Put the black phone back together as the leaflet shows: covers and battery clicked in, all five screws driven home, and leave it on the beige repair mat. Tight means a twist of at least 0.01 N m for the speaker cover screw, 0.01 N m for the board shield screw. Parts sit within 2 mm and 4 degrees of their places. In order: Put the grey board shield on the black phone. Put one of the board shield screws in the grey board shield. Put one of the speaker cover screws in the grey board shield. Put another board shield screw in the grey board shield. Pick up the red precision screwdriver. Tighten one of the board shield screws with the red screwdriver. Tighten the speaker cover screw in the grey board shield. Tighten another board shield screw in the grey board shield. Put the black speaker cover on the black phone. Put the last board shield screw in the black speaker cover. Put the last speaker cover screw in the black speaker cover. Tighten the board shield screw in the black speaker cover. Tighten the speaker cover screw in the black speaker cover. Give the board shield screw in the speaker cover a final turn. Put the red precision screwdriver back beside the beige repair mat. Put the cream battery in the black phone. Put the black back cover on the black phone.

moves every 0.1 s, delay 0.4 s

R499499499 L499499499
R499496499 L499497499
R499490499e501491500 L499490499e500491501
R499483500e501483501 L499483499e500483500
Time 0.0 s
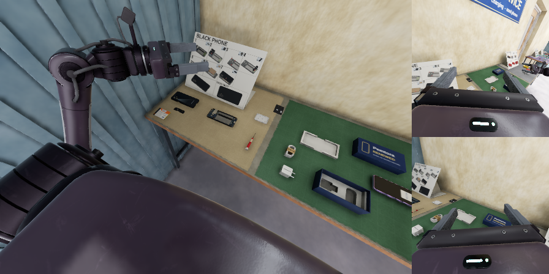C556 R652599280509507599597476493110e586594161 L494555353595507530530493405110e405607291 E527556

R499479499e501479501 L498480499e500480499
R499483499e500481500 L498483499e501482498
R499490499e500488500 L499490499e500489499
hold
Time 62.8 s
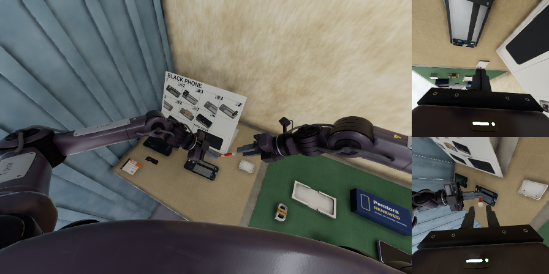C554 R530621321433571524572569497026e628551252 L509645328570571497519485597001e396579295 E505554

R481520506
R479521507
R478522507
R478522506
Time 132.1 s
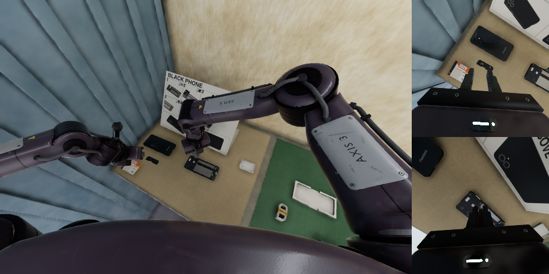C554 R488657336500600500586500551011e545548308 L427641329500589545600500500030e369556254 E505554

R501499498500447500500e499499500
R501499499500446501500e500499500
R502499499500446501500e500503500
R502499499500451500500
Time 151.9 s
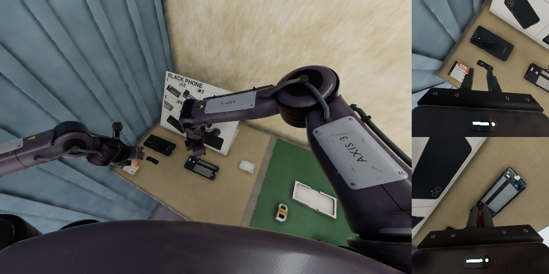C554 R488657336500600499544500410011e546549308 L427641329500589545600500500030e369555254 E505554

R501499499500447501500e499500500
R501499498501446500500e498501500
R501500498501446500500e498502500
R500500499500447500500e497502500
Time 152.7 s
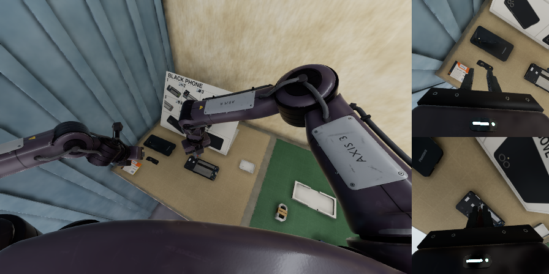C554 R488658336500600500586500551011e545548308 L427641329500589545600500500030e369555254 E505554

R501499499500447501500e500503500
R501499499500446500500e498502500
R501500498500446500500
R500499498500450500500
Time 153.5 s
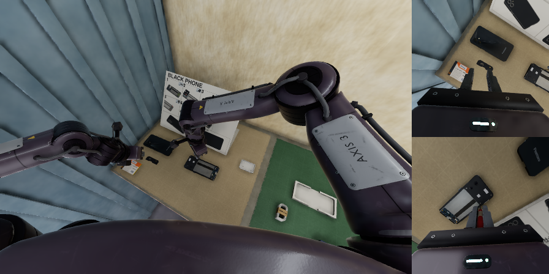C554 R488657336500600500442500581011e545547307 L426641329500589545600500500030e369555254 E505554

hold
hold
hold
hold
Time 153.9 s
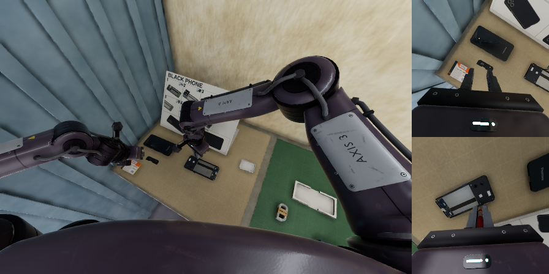C554 R488657336500600500428500570011e543545307 L427641329500589545600500500030e369555254 E505554

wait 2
R501503498e500509501
R500507498500504500500e502517502
R501506499500523500500e505521502
R501506499500543500500
R501506499500552500500
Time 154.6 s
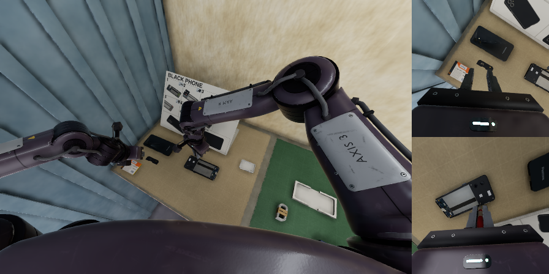C554 R488657336500600500428500570011e543545307 L427641329500589545600500500030e369555254 E505554

R501506499500554501500
R501506499500554501500e504518501
R501506499500555500500e502517499
R501506499500555500500e502518499
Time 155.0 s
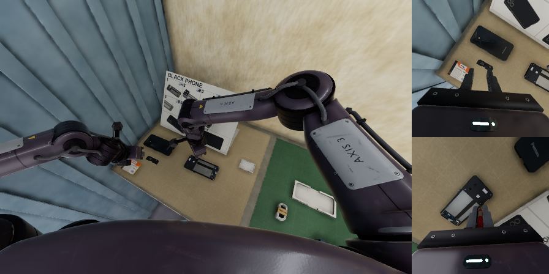C554 R487658337501600500456500590011e545551309 L426641329500589545600500500030e369556255 E505554

R501506499500554500500
R501506499500554500500
R502506498500554500500
R502506498500554501500e502515499
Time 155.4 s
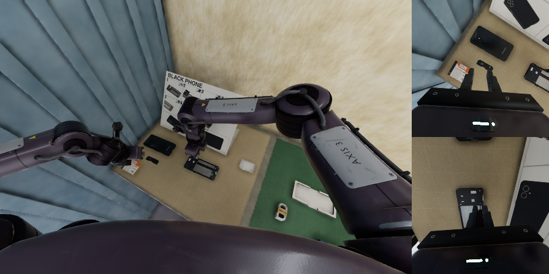C554 R487658337501600500546500589011e548558309 L426641329500589545600500500030e369556255 E505554

R502506498500555500500e500507499
R501506498500555500500e498506499
R501506498500554500500e496504500
R501506498500554500500e498504499
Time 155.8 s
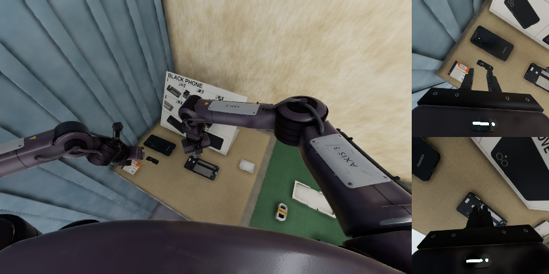C554 R487658337500600500596500527011e550565308 L426642329500589545600500500030e369556255 E505554

R501506498500554500500e498504499
R501506498499555500500e498503499
R501506498499555501500e500505499
R501506498500554500500e499503499
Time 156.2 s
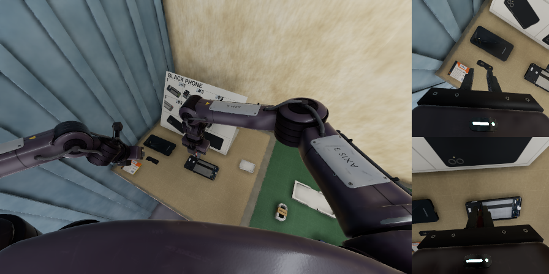C554 R487658337500600500590500456011e551566308 L426641329500589545600500500030e369556254 E505554

R501506498500554500500e499503499
R501506498500554500500e499504499
R501506499500554500500e496500500
R501506499500554500500e497502499
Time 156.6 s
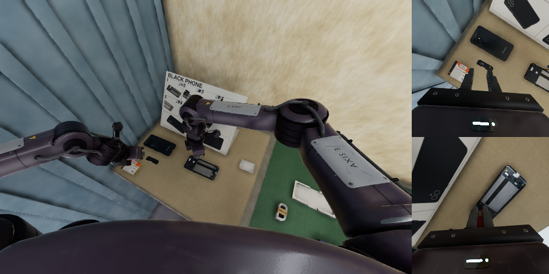C554 R488658337500600500528500404011e551566308 L426641329500589545600500500030e369556254 E505554

R501506499500555501500e498504500
R501506499500555501500e499509499
R502506498500550500500e499513498
R502506498500532500500
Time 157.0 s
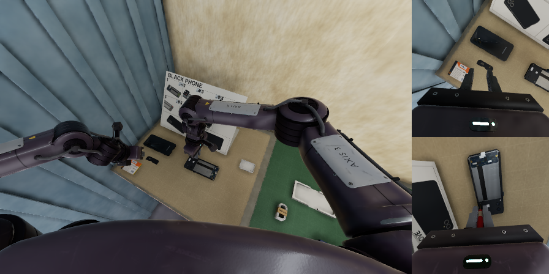C554 R488658337500600500441500420011e551565308 L426641329500589545600500500030e369556255 E505554

hold
hold
hold
R502501498
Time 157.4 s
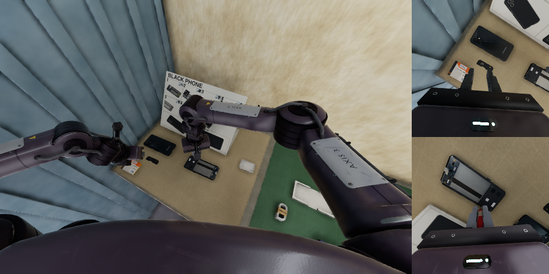C554 R487658337500600500403500477011e551568308 L426641329500589545600500500030e369556254 E505554

R502497498499497500500
R501497499500478500500e494484503
R500497499500457500500e491471503
R501497498500448500500e491473502
R502498499500447500500
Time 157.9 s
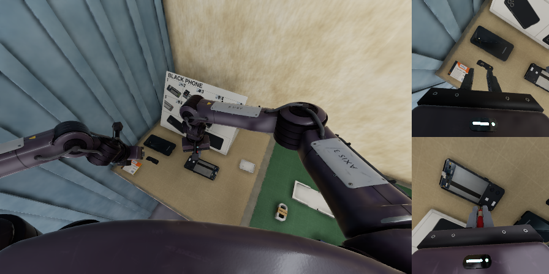C554 R488658336500600500401500486011e552568307 L426641329500589545600500500030e369556254 E505554

R501500499500447501500
R501500499500446501500
R501499499500446500500
R501499499501447500500
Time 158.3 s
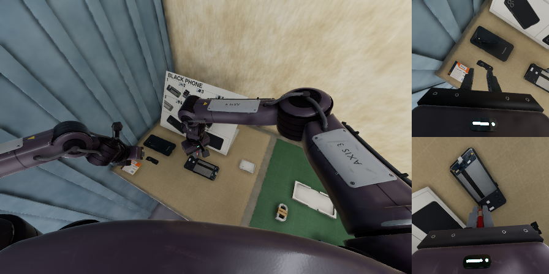C554 R488657336500600500423500437011e550559308 L426641329500589545600500500030e369555254 E505554

R501499499501447500500
R501499499500446500500
R501499498500446500500e494494499
R501499499500447501500e499501500
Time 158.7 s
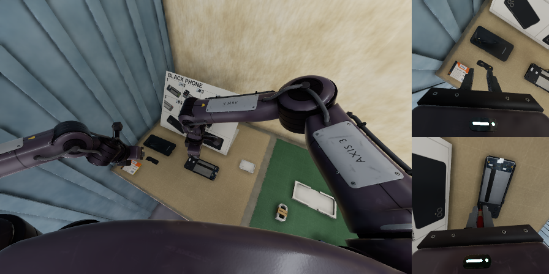C554 R488657336500600499494499400011e547553308 L426641329500589545600500500030e369555254 E505554

R502500500500447501500e500505500
R501500499500450500500e497502500
R500500498500469500500e497503500
hold
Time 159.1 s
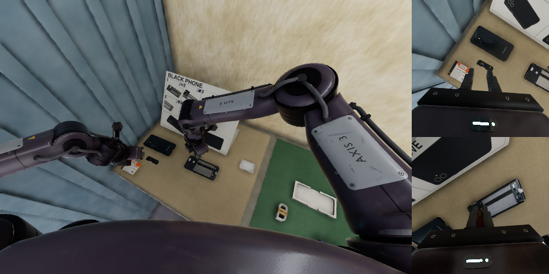C554 R488657336500600500570500429011e545548308 L427641329500589545600500500030e370555254 E505554

hold
Re499504500
R502500499
hold
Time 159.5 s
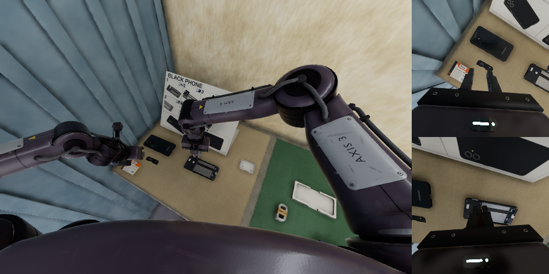C554 R488658336500600499599500488011e545549308 L427641329500589545600500500030e369555254 E505554

hold
hold
hold
hold
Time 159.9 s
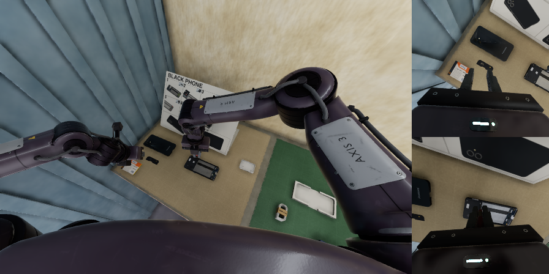C554 R488658336500600499599500488011e546550308 L427641329500589545600500500030e369555254 E505554

hold
R501499500
R501500501
R501504500
R501506499501503500500
R502506498501522500500
R502506498500544500500
R502506498499553500500
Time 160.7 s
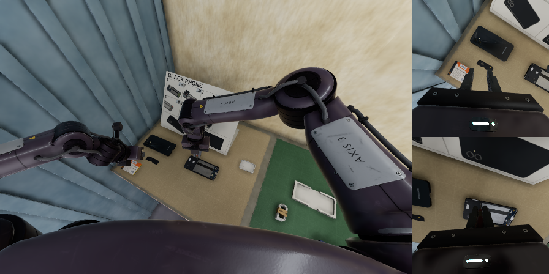C554 R488658337500600499599500488011e545550308 L426641329500589545600500500030e369555254 E505554

R503506498499554500500
R503506497500554500500
R502505496500554500500e504518499
R502506496499555500500e503517498
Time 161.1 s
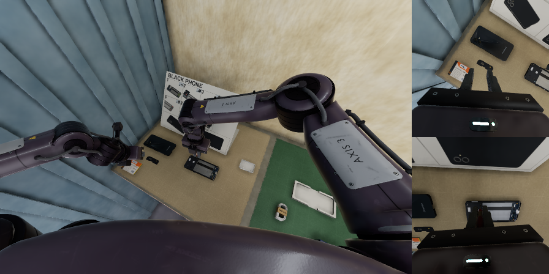C554 R488658337500600500594500465011e547554309 L426641329500589545600500500030e369556255 E505554

R502506496499555500500e501518498
R501506496499554500500e501518497
R501506496499554500500e499510498
R501506496499554500500e499506498
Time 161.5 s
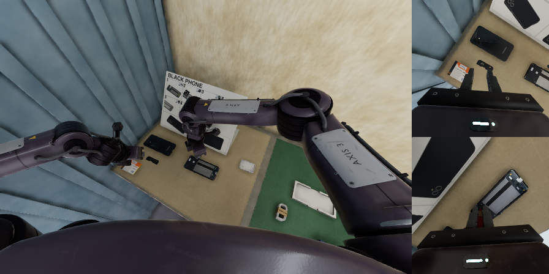C554 R488658337500600500539500408011e550561308 L426641329500589545600500500030e369556254 E505554

R500506496499554500500e498506498
R500506496499554501500e497509499
R500506496499551501500e499512498
R500506496499532501500
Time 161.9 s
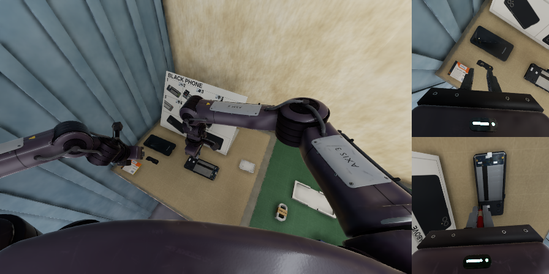C554 R488658337500600501449501414011e551565308 L426641329500589545600500500030e369555254 E505554

R500506496499511501500
hold
hold
R500497497
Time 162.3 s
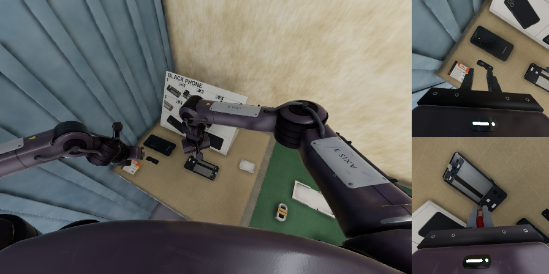C554 R488658337500600501405501468011e551568308 L426641329500589545600500500030e369556254 E505554

R500490497499498500500e499492501
R500490499499489500500e496484502
R500495499500476500500e494483502
R499498500500463501500e492480502
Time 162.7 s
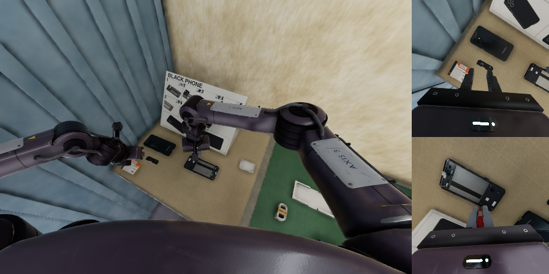C554 R487658336500600501401500487011e552568307 L426641329500589545600500500030e369555254 E505554

R499499501500454501500
R499499502501451500500e490484500
R499499501500450500500
R499499501500450500500
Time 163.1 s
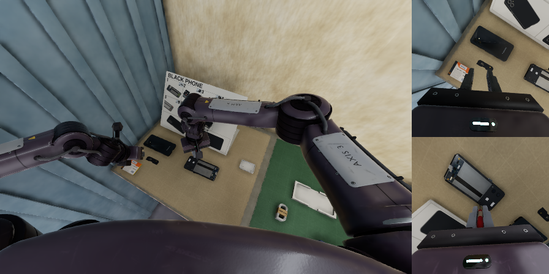C554 R487656336500600500405500468011e551563308 L426641329500589545600500500030e369555254 E505554

R499499501501450500500
R498499501501450500500
R498499501500450500500
R499499501500449500500e490494498
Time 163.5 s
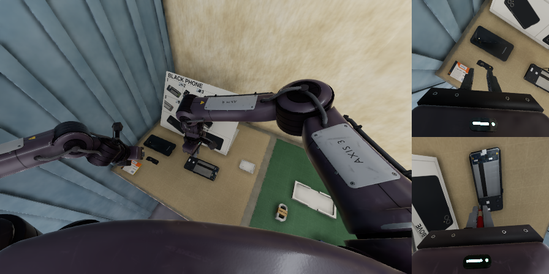C554 R486656337500600499460499408011e548555308 L426642329500589545600500500030e369555254 E505554

R499499501500450501500
R499499501500450501500e495500499
R499499501500449500500e494505499
R499499501501450500500e495506499
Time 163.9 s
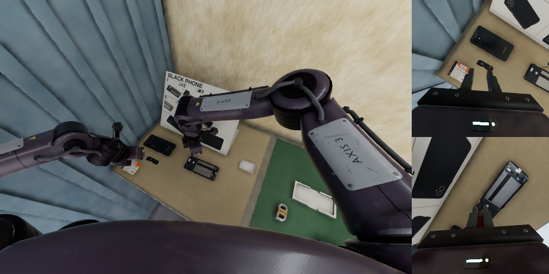C554 R485656338500600500536500407011e544550308 L427641329500589545600500500030e369555254 E505554

R498499501501450500500e496504500
R499500501500450500500e495504500
R499499501500450500500e495504499
R498498501500450500500e494504499
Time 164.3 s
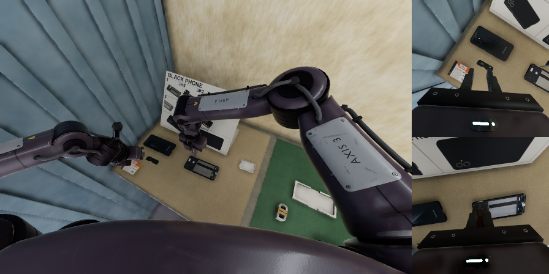C554 R484655339500600499591500459011e542549307 L427641329500589545600500500030e369556254 E505554

R498499501500449500500e494504500
R499499501500449501500e496503499
R499500501500450500500e494503500
R499500501500450500500e494505500
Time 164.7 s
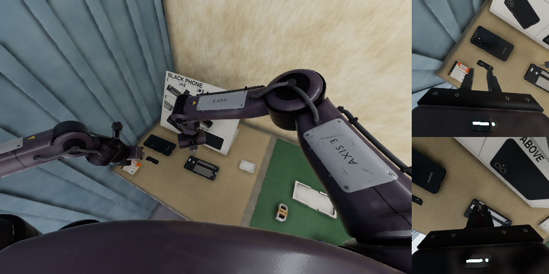C554 R483655340500600500594500534011e541550307 L427641329500589545600500500030e369555254 E505554

R499499501500450500500e494503499
R499499501500449500500e494503499
R499499501500451500500e493502499
R499499501500457500500e494501500
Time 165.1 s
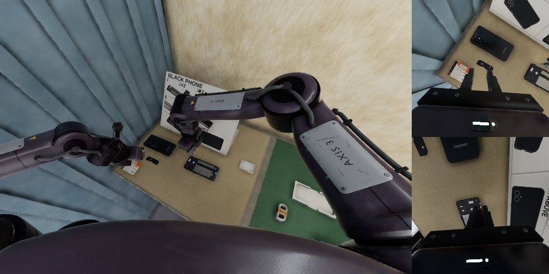C554 R482656341500600500543500590011e539551307 L427641329500589545600500500030e369555254 E505554

R499499501500465501500
R500499499500474500500
R500498500500481500500
R500499499500488500500
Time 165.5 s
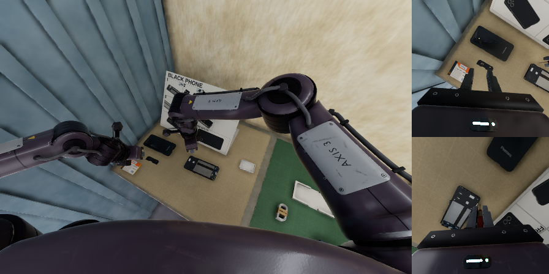C554 R481655342501600500469500595011e538552306 L427641329500589545600500500030e369555254 E505554

R501499499500494500500
R501499498500497500500
hold
hold
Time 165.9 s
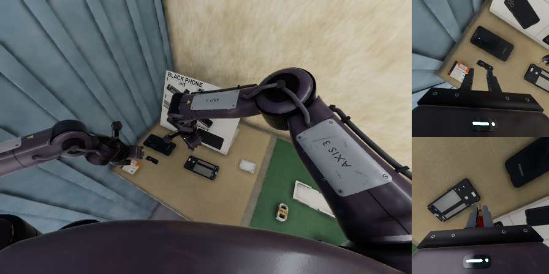C554 R480654343500600500437500577011e536549306 L427640329500589545600500500030e369555254 E505554

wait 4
R498501494
R495503489
R496503490e499509501
R499502495e501510502
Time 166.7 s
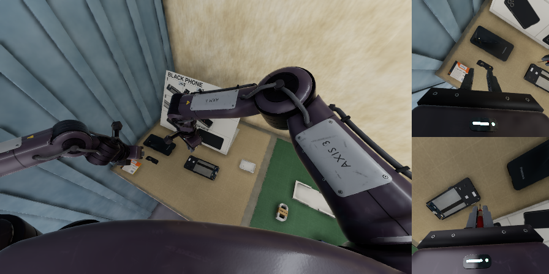C554 R480654343501600500433501575011e535548306 L427640329500589545600500500030e369555254 E505554

Re499507501
hold
R501500499
hold
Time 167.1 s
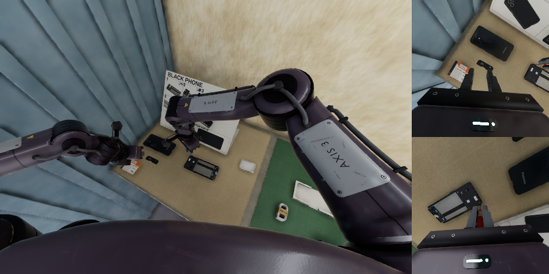C554 R479655340501600500433500575011e535550306 L427640329500589545600500500030e370555254 E505554

hold
hold
hold
hold
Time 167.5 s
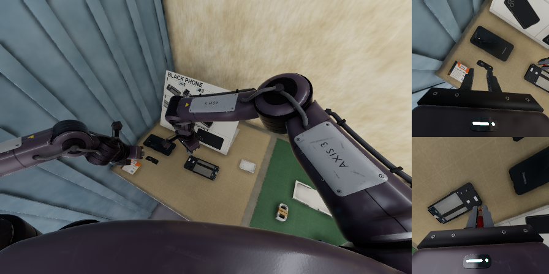C554 R479656340501600500433501575011e536551306 L427640329500589545600500500030e369555254 E505554

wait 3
R501503499
R502506499500504501500
R501505499501523501500
R501504499500543500500
R501504499500552500500
R501504499500554500500
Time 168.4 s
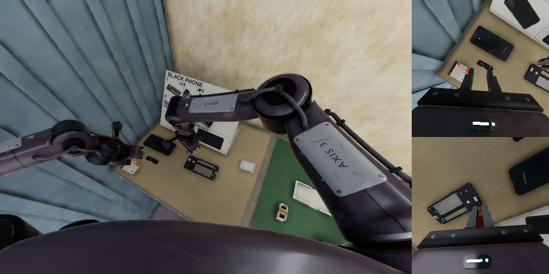C554 R479657340501600500433501575011e536552306 L427640329500589545600500500030e369555254 E505554

R502504499500554500500
R502504499500554501500
R502504499501555501500
R502504499500555500500e500510498
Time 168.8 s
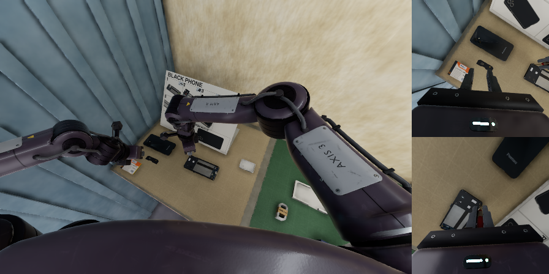C554 R478657341500600500482500598011e537557307 L426640329500589545600500500030e369555254 E505554

R502504499500554500500e497503499
R501504499500554500500e497504499
R501504499501554500500e498504499
R501504499501554500500e498502499
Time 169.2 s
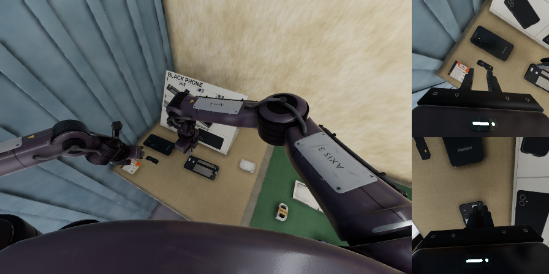C554 R479657341500600500560500580011e539563307 L426640329500589545600500500030e369555254 E505554

R502504498500554500500e497502500
R501504498500554500500e498503499
R501504498501554500500e500503499
R501504498501554500500e499503499
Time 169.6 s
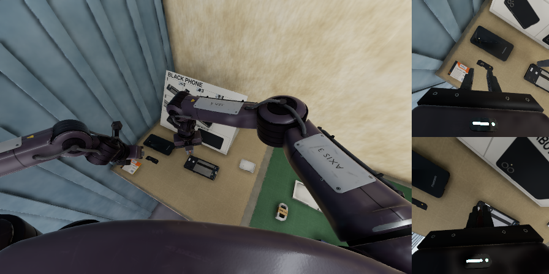C554 R479657341501600500600499510011e539563307 L426640329500589545600500500030e369555254 E505554

R501504499500555500500e499503498
R501504499500555501500e499502500
R501504499501554500500e499503499
R501504499501554500500e499504499
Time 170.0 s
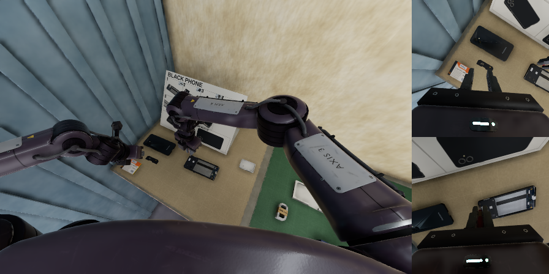C554 R479657340501600500575499434011e539563307 L426640329500589545600500500030e369555254 E505554

R501504499500554500500e497502499
R501504499500554500500e497503499
R501504499501554500500e499504499
R501504499501554500500e499502499
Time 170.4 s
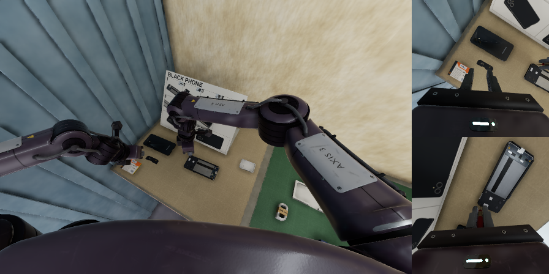C554 R479657340500600500501500400011e540563307 L426640329500589545600500500030e369555254 E505554

R501504500500554500500e497505498
R501504500500551500500e497510498
R501504500501532500500
hold
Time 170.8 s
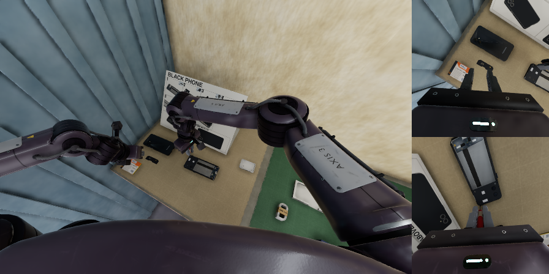C554 R479657340500600500435500424011e540563307 L426640329500589545600500500030e369555254 E505554

hold
hold
R502500499
R502497499500497500500
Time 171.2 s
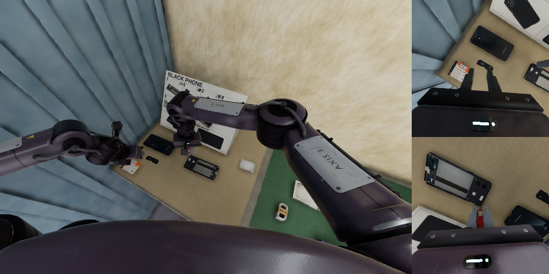C554 R479657340500600500401500489011e540565306 L426640329500589545600500500030e369555254 E505554

R502496499500478500500
R501497498500457500500
R501498497500448501500
R501499497500446500500e495485499
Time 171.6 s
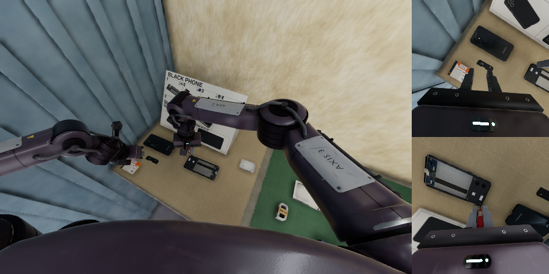C554 R479657340500600500400500493011e540565306 L427640329500589545600500500030e369555254 E505554

R502499499500447500500
R501499500500447500500
R502499500500447500500
R502499499500446500500
